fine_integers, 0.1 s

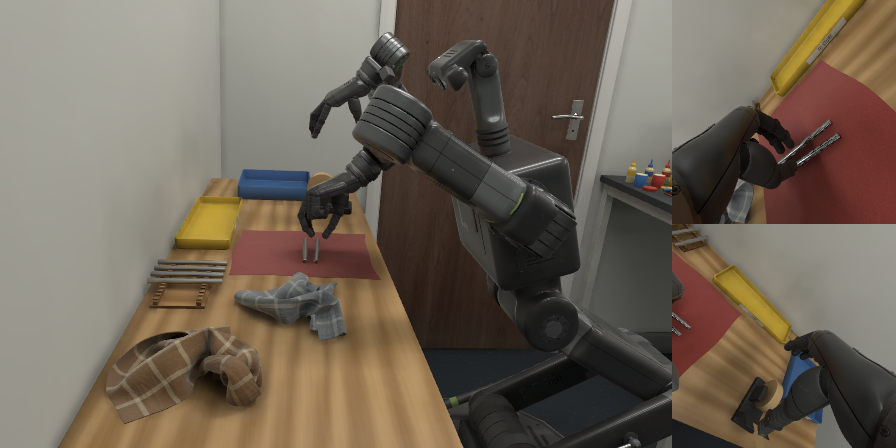R 413 -226 1023, 0 -17 -98, 100 0 0, 96, tips 15 -12 123, 21 106 124, 4 106 125, -13 107 122, -28 104 102. L 465 -2 850, 14 20 -97, -99 6 -13, 15, tips 15 -32 124, 24 -61 126, 6 -62 125, -10 -41 65, -22 -39 59. Base. Camera 539 1079 1231, -10 -94 -32, -100 8 6
41306,-22636,102311,21285,21285,-1845,9600,1494,-1205,12306,2111,10565,12424,395,10633,12532,-1254,10669,12163,-2815,10436,10223,46504,-232,84992,-20028,20930,735,1490,1537,-3182,12407,2413,-6141,12564,594,-6204,12502,-1003,-4067,6523,-2172,-3943,5892,0,0,0

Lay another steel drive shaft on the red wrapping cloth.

41290,-22624,102325,21276,21280,-1850,9600,1492,-1200,12307,2113,10562,12425,393,10631,12533,-1256,10666,12164,-2816,10434,10224,46780,-9,84989,-19802,21046,645,1524,1519,-3173,12406,2414,-6167,12570,591,-6212,12499,-1007,-4049,6553,-2144,-3944,5842,7,6,0
